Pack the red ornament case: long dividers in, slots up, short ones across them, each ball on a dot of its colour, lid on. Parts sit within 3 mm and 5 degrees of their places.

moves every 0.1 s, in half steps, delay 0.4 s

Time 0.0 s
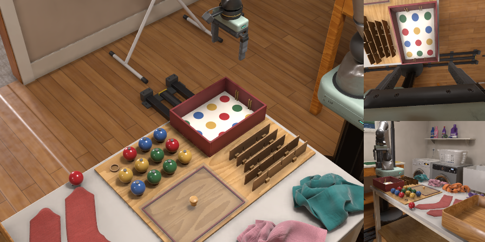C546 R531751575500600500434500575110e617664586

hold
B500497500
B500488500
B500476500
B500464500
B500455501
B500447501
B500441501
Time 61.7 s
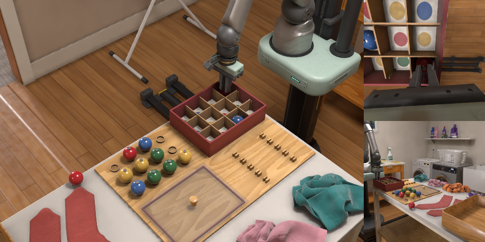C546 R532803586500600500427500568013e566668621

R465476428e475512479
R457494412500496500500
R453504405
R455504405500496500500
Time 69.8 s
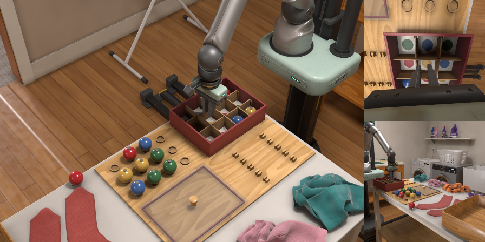C546 R511795546500600500427500568013e553680603

R402502460499506502500
R404502460499508502500
R407504463499506502500
R421502470499504502500
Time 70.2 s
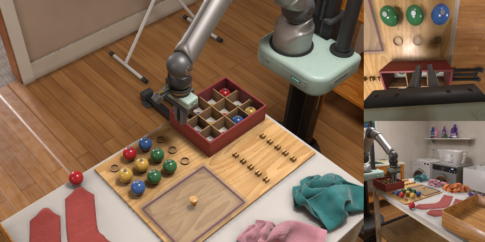C546 R489796537501600500430500571013e541693597

R446502478499504502500
R471500486
hold
hold
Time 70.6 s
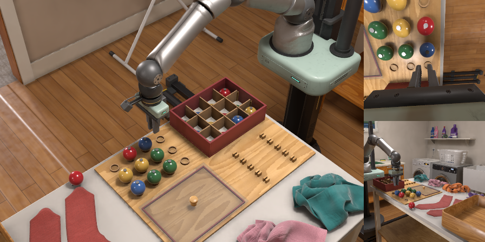C546 R469797530500600501433500575013e531711590

hold
hold
R500514500500500500506
R500528500
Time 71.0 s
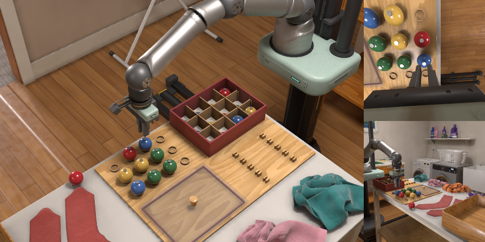C546 R465797528500600500434500575013e529716588

R500536500
R502532501
R500518500
hold
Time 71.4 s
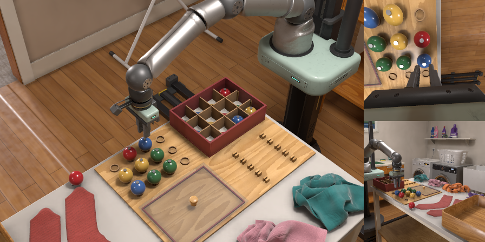C546 R465800528500600500434500575019e529717588

R500500500
hold
R500500500500500500480
hold
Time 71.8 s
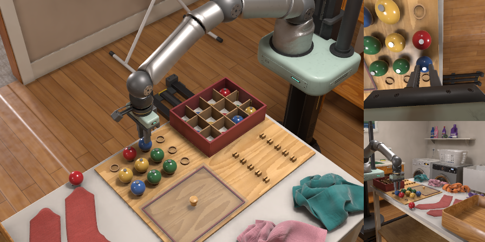C546 R465804528500600500434500575019e528719588

hold
hold
R500498500
R502486501
R505470504
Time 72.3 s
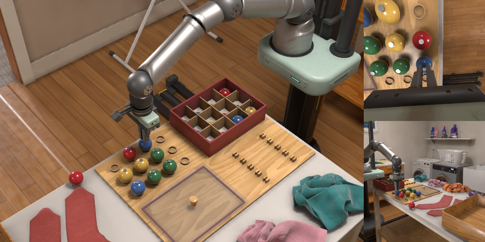C546 R465804528500600500434500575008e528719588

R510446508
R518428514
R536428531
R553444549
R567468560
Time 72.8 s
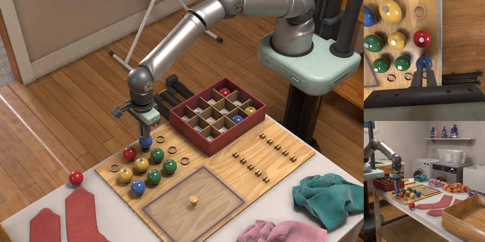C546 R467797529500600500434500575008e530714589

R574490564501500498500
R577498567
R577500567
R577500567
